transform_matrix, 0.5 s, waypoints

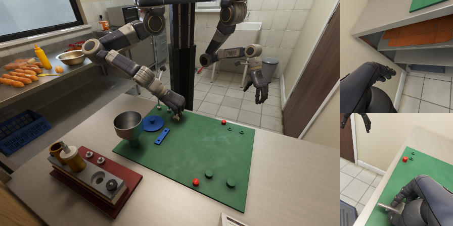R 327 -165 863, -25 23 -94, 67 74 0, 2, tips 15 34 124, 18 57 126, 6 44 66, -10 41 58, -21 40 53. L 302 269 832, -9 0 -100, -100 0 9, 96, tips 15 12 123, 21 -106 124, 4 -106 125, -13 -107 122, -28 -104 102. Base. Camera 898 -341 1321, -76 17 -63, 26 96 -6
right matrix: -0.698 0.670 -0.253 0.327 0.631 0.742 0.227 -0.165 0.340 -0.002 -0.940 0.863; gripper: 0.002; thumb: 0.015 0.034 0.124; index: 0.018 0.057 0.126; middle: 0.006 0.044 0.066; ring: -0.010 0.041 0.058; little: -0.021 0.040 0.053
left matrix: -0.003 -0.996 -0.090 0.302 -1.000 0.003 0.001 0.269 -0.001 0.090 -0.996 0.832; gripper: 0.096; thumb: 0.015 0.012 0.123; index: 0.021 -0.106 0.124; middle: 0.004 -0.106 0.125; ring: -0.013 -0.107 0.122; little: -0.028 -0.104 0.102
base: 0.000 0.000 0.000

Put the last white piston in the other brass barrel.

right matrix: -0.724 0.671 -0.160 0.344 0.656 0.742 0.140 -0.181 0.212 -0.003 -0.977 0.890; gripper: 0.000; thumb: 0.018 0.049 0.120; index: 0.019 0.043 0.120; middle: 0.006 0.045 0.062; ring: -0.010 0.042 0.056; little: -0.021 0.041 0.051
left matrix: -0.003 -0.996 -0.090 0.302 -1.000 0.003 0.001 0.270 -0.001 0.090 -0.996 0.832
